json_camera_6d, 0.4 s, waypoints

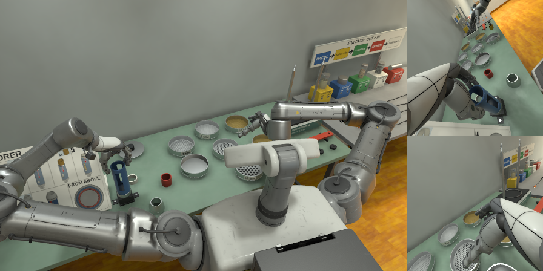R 182 -40 1265, -66 24 71, 51 -54 67, 104, tips 9 -10 133, 25 112 135, 7 113 135, -11 113 131. L -312 111 1068, -2 78 62, -71 43 -56, 56, tips 13 -15 134, 26 -87 136, 7 -86 136, -11 -44 71. Base. Camera 1711, 1 -77 -63
{"right": {"position": [0.182, -0.040, 1.265], "rotation": [-0.546, -0.804, -0.234, 0.513, -0.542, 0.666], "gripper": 0.104, "thumb": [0.009, -0.010, 0.133], "index": [0.025, 0.112, 0.135], "middle": [0.007, 0.113, 0.135], "ring": [-0.011, 0.113, 0.131]}, "left": {"position": [-0.312, 0.111, 1.068], "rotation": [0.705, 0.455, -0.545, -0.709, 0.429, -0.560], "gripper": 0.056, "thumb": [0.013, -0.015, 0.134], "index": [0.026, -0.087, 0.136], "middle": [0.007, -0.086, 0.136], "ring": [-0.011, -0.044, 0.071]}, "base": [0.000, 0.000, 0.000]}

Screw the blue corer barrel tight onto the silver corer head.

{"right": {"position": [0.183, -0.040, 1.265], "rotation": [-0.545, -0.805, -0.233, 0.514, -0.541, 0.666], "gripper": 0.104, "thumb": [0.009, -0.010, 0.133], "index": [0.025, 0.112, 0.135], "middle": [0.007, 0.113, 0.135], "ring": [-0.011, 0.113, 0.131]}, "left": {"position": [-0.311, 0.109, 1.068], "rotation": [0.923, 0.257, -0.285, -0.383, 0.585, -0.714], "gripper": 0.056, "thumb": [0.013, -0.015, 0.134], "index": [0.026, -0.086, 0.136], "middle": [0.007, -0.086, 0.136], "ring": [-0.011, -0.044, 0.071]}, "base": [0.000, 0.000, 0.000]}
